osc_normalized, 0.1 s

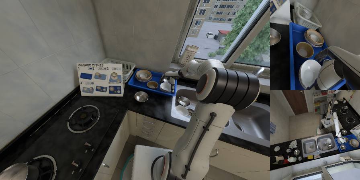R 690 -50 898, 0 0 -100, 80 60 0, 133, tips 21 -11 177, 34 143 179, 9 143 178, -14 58 90, -31 56 84. Base. Camera 22 167 1480, 70 9 -71, 13 -99 0

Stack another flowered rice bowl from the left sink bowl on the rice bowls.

[-0.003, -0.003, 0.063, 0.000, 0.000, 0.000, -0.95, 0.000, 0.000, 0.000, 0.000, 0.000, 0.000, 0.000, 0.000, 0.000, 0.000, 0.000, 0.000, 0.000, 0.000, 0.000, 0.000, 0.000, 0.000]
